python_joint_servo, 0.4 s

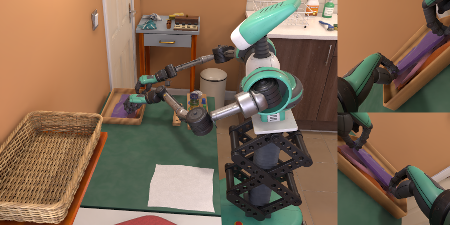R joints 62 56 -65 97 20 -35 50, 667 -237 830, 44 0 -90, 87 22 43, 0, tips 16 38 124, 23 51 124, 8 47 125, -10 43 56, -22 42 51. L joints 74 12 -79 75 5 -56 67, 683 -55 827, 44 0 -90, -88 21 -43, 0, tips 14 -44 123, 25 -51 125, 6 -56 123, -10 -43 56, -22 -41 51. Torso joints 196. Base. Camera 340 1515 1782, 8 -85 -52, -100 -9 1
right.servo_j([1.083, 0.978, -1.135, 1.689, 0.355, -0.606, 0.879])
right.gripper.move(0.000)
right.move_thumb(0.016, 0.038, 0.124)
right.move_index(0.023, 0.051, 0.124)
right.move_middle(0.008, 0.047, 0.125)
right.move_ring(-0.010, 0.043, 0.056)
right.move_little(-0.022, 0.042, 0.051)
left.servo_j([1.287, 0.215, -1.373, 1.313, 0.094, -0.979, 1.163])
left.gripper.move(0.000)
left.move_thumb(0.014, -0.044, 0.123)
left.move_index(0.025, -0.051, 0.125)
left.move_middle(0.006, -0.056, 0.123)
left.move_ring(-0.010, -0.043, 0.056)
left.move_little(-0.022, -0.041, 0.051)
torso.move(0.196)
base.move(0.000, 0.000, 0.000)

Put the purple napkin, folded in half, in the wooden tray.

right.servo_j([1.048, 0.998, -1.125, 1.724, 0.318, -0.608, 0.911])
right.move_thumb(0.016, 0.054, 0.118)
right.move_index(0.022, 0.047, 0.123)
right.move_middle(0.006, 0.039, 0.120)
right.move_ring(-0.010, 0.042, 0.057)
left.servo_j([1.270, 0.229, -1.375, 1.353, 0.078, -1.001, 1.175])
left.move_thumb(0.017, -0.058, 0.118)
left.move_index(0.022, -0.041, 0.121)
left.move_middle(0.005, -0.053, 0.122)
left.move_ring(-0.010, -0.044, 0.055)
